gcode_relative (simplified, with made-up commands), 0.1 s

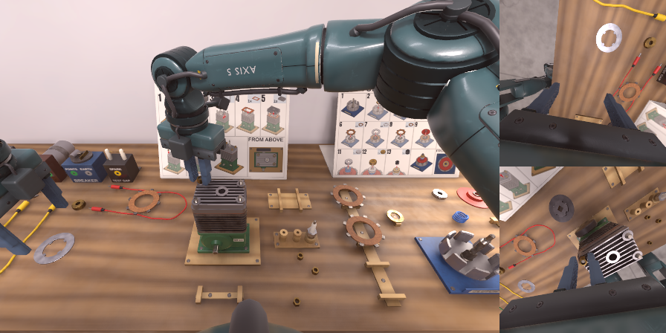R 454 103 195, 0 0 -100, -37 -93 0, 20. L 346 361 185, 0 0 -100, 100 -1 0, 84. Base. Head 0 40. Camera 115 0 506, 77 0 -64, 0 -100 0

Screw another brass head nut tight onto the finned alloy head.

T1 G91 G1 X-0.5 Y-1.2 Z8.9 A0.0 B0.0 C0.0 S28.5
